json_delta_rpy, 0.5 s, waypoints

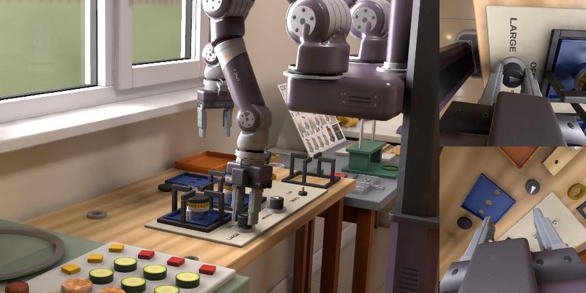R 493 -193 142, -1 0 -100, -61 -79 0, 65. L 211 176 37, 1 10 -99, 99 -16 -1, 32. Base. Camera -432 1540 514, 45 -87 -21, -88 -47 3

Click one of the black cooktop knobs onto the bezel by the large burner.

{"right": {"position": {"x": 0.4, "y": 0.0, "z": -0.2}, "rotation": {"roll": -0.1, "pitch": 0.0, "yaw": 0.0}}, "left": {"position": {"x": 0.6, "y": -1.1, "z": -13.1}, "rotation": {"roll": -0.1, "pitch": 0.0, "yaw": -0.6}, "grip": 0.24}, "base": {"forward": 0.4, "left": -0.5, "turn_left": 0.0}}
